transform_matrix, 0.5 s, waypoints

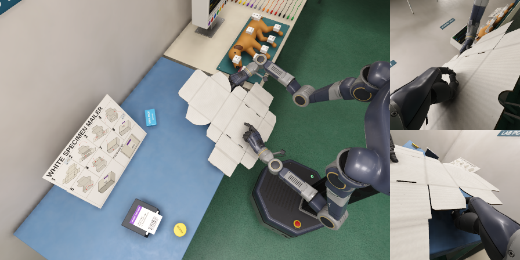R 637 -175 798, 23 38 -90, 47 77 44, 0, tips 33 78 94, 28 109 122, 5 40 64, -10 38 58, -22 37 55. L 455 37 780, 72 -25 -65, -47 51 -72, 0, tips 33 -79 93, 28 -107 122, 6 -40 64, -10 -38 59, -22 -38 55. Base. Camera 407 691 1923, 23 -42 -88, -88 -48 0
right matrix: -0.853 0.469 0.227 0.637 0.521 0.765 0.378 -0.175 0.004 0.441 -0.897 0.798; gripper: 0.000; thumb: 0.033 0.078 0.094; index: 0.028 0.109 0.122; middle: 0.005 0.040 0.064; ring: -0.010 0.038 0.058; little: -0.022 0.037 0.055
left matrix: -0.508 -0.474 0.719 0.455 -0.825 0.507 -0.249 0.037 -0.246 -0.720 -0.649 0.780; gripper: 0.000; thumb: 0.033 -0.079 0.093; index: 0.028 -0.107 0.122; middle: 0.006 -0.040 0.064; ring: -0.010 -0.038 0.059; little: -0.022 -0.038 0.055
base: 0.000 0.000 0.000

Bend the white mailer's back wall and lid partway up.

right matrix: -0.879 0.422 0.221 0.642 0.476 0.776 0.413 -0.151 0.003 0.469 -0.883 0.796; thumb: 0.033 0.078 0.095; ring: -0.010 0.038 0.059
left matrix: -0.505 -0.482 0.716 0.457 -0.825 0.514 -0.235 0.038 -0.254 -0.710 -0.657 0.774; thumb: 0.034 -0.071 0.101; index: 0.029 -0.110 0.122
